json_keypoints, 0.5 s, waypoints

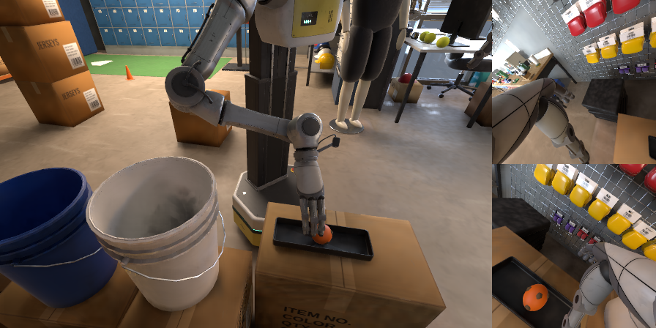R 512 -332 720, 5 7 -100, 79 -61 0, 104, tips 6 -31 123, 25 132 122, 7 132 122, -11 133 118. L 680 -51 1096, 0 0 -100, -100 0 0, 104, tips 9 10 133, 25 -112 135, 6 -113 135, -11 -113 131. Camera 808 -735 1231, -68 43 -59, 54 84 -2
{"right": {"points": [505.4, -340.8, 839.7, 462.8, -294.4, 720.3, 560.8, -369.9, 720.0], "thumb": [6.3, -31.0, 122.6], "index": [24.8, 131.7, 121.6], "middle": [6.7, 132.0, 122.4], "ring": [-11.5, 133.0, 118.4]}, "left": {"points": [680.4, -51.7, 1215.7, 618.4, -51.5, 1095.8, 742.1, -51.4, 1095.6], "thumb": [8.8, 9.9, 133.1], "index": [24.9, -112.5, 134.8], "middle": [6.5, -112.5, 135.3], "ring": [-11.4, -113.2, 131.3]}}

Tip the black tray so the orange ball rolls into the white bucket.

{"right": {"points": [512.4, -300.0, 782.0, 478.1, -247.0, 662.7, 565.4, -334.7, 662.7], "thumb": [6.4, -31.0, 122.7], "index": [24.8, 131.2, 122.0], "ring": [-11.5, 133.2, 118.3]}, "left": {"points": [680.5, -52.6, 1216.1, 618.4, -52.3, 1096.3, 742.1, -52.3, 1096.0]}}
